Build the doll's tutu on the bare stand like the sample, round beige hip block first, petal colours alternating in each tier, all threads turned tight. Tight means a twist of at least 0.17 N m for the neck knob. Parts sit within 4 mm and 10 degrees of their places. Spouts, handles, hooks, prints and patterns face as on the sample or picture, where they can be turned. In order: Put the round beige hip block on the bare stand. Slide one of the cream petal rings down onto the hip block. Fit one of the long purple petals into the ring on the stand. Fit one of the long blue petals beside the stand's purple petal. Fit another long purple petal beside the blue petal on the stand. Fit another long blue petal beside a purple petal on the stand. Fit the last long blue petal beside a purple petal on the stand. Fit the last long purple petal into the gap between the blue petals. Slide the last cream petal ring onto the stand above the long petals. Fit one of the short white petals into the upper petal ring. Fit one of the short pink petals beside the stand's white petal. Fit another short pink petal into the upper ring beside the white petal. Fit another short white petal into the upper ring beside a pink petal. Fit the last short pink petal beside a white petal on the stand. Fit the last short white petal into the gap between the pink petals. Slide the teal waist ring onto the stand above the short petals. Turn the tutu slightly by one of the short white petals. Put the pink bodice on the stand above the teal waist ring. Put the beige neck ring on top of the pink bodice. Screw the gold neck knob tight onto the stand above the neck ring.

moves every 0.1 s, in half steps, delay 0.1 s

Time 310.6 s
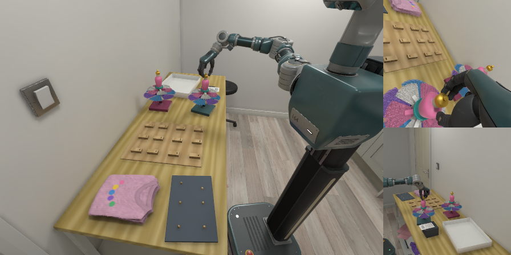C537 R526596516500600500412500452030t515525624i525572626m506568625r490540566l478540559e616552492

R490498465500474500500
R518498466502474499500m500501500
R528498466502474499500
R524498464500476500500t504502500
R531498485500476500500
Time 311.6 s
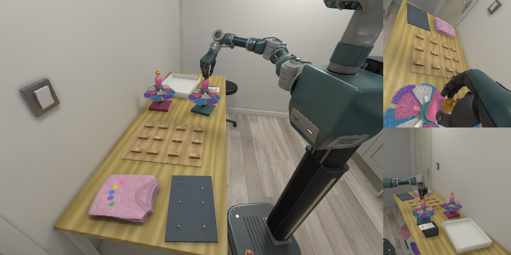C537 R529596511499600500441500419030t516526624i524568625m507573626r490540566l478540559e610553492

hold
Rm500499500
R502498496
hold
Rt500502500i500498500
Rt500508500i500492500
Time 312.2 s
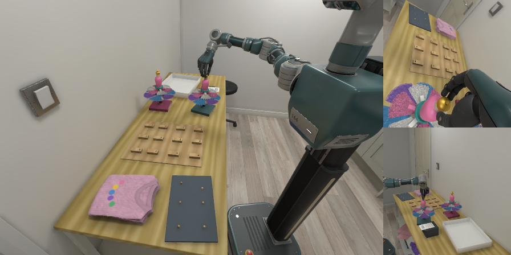C537 R527596512500600500442500418027t515525624i524568625m506568625r490540566l478540559e608553493

Rt500504499i500499499m500498499
Rt502515496i499493498m500492497r500500498l501500499
Rt503529488i498487495m499485494r500500497l501500497
R500504497t504533485i497483494m499483493
R500508497t503525490i498487496m499487495r500500497
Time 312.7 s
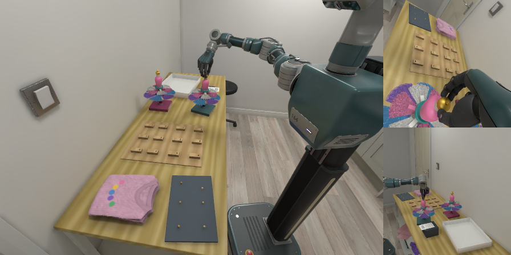C537 R527596512500600500442500418020t515531624i524566625m506566625r490540564l479540558e608553493

R500510497t503526490i498486496m500486495r500500497l500500498
R500510497t503530487i498484495m500484494l500500498
Rt504534484i497482494m500482493r500500497l500501498
R500510497500506497500t505537481i497481493m500481492l500501498
R500510497500538497500r500501497l500501498
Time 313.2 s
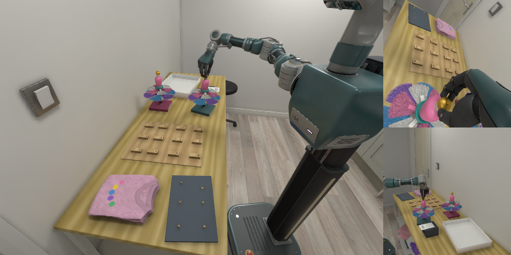C537 R527596512499600500442499419018t515531623i524564625m506565624r490540560l479540555e608553493

R500510497500572497500l500501498
R500510497499592498500r500501498l500501498
R500510497499598498500
R499510498499600498500
R499510498499600498500t510537482m498479491r499501499
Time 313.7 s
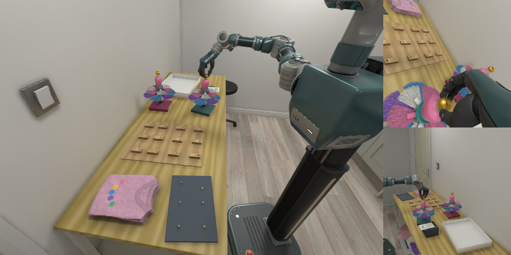C537 R527596511500600500407500464018t511532623i525563624m507566625r490541557l478542552e623549490

R499512498497598500500
R500512500497578500500t513537482i496484494
R500510500499554498500t516537481m498478490r500501499
R500512503500540497500
R500500500500498500500t520537481m497477490
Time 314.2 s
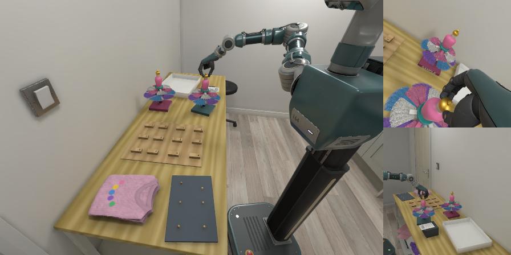C537 R527596511499600500407499537016t505532622i524561624m509567625r490542556l478542551e628531484

hold
R500502500t521538480
hold
hold
R499500498500500500500
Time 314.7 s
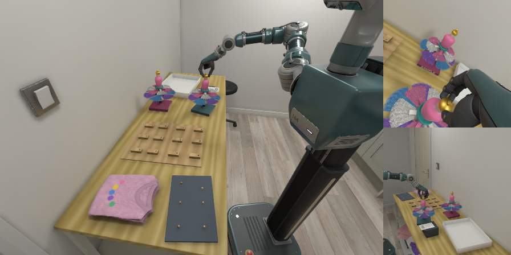C537 R527596511499600500405499533016t507532623i524561624m504566624r490543556l478542551e629533485

Rt521539480i496484494m501479491
hold
hold
R499500496t521539479i497483493m499478490
R499500496500500500500
hold
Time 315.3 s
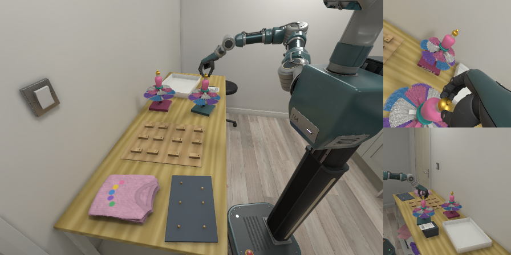C537 R527596511499600500405499532017t509532623i524562625m507566625r490543556l478542551e629533484

hold
Ri495482492m498477489
Rt514525490i497489496m499486494
Rt503504499i500498499m500497499
Rt499500500i501500500m501501500
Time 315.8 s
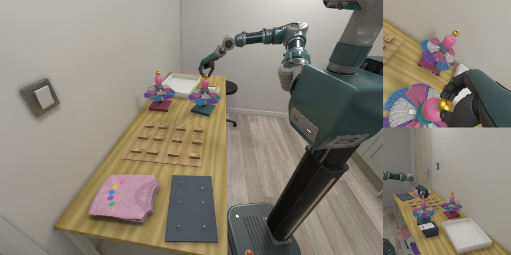C537 R527596511499600500405499531018t510531623i524563625m506566625r490543556l478542551e629533485

Rt499499500i500501500m501501500
Rt501499500i500502500m501502500
Rt502499500i500503500m501502500
Rt504492500i500508500m500507500r500499502l500499502
R499498498t506490501m499508500r500499504l501498503
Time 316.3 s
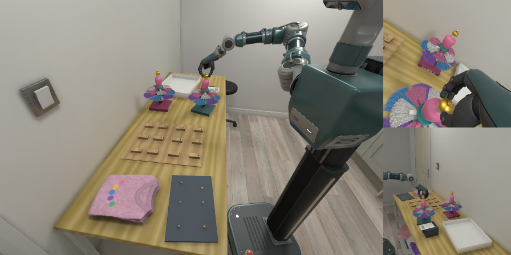C537 R527596511499600499405499531024t508528623i525565625m507569625r490543556l478542551e629533484

Rt505492501i499506501m499505500r500497505l501498506
Rt503497501m499500500r500499506l500500504
Rt501501500m500497500l500500502
Rr500500504l500500502
Rr500500502
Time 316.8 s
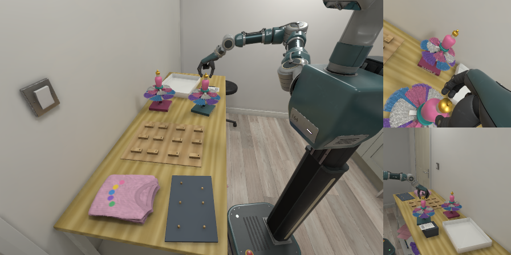C537 R526596511499600499405499532039t514520624i524573626m506574625r490540563l478540557e629533484

R500500497r500500502
Rl500500501
R500496497500502500500r500500501
R502484499500504500500
R506468501502502499500l501500501
R516450506502492499500
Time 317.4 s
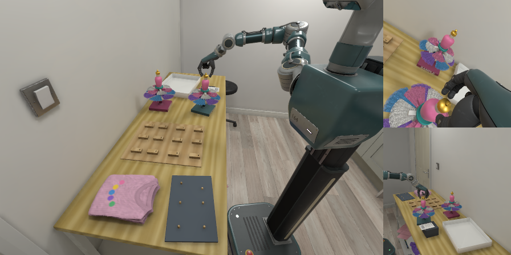C537 R527593511499600500406499533037t515521624i524573626m506573625r490540566l478540559e630532484

R527442511500480500500l501499501
R532448514500470500500
R530462515500466500500
R522476511500474500500
R513486505500484500500
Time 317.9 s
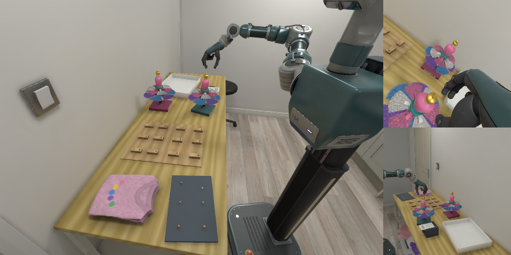C537 R534582515499600499401499511037t515521624i524573626m506573625r490540566l479539560e634537484

hold
R500498497
R500500497
hold
hold
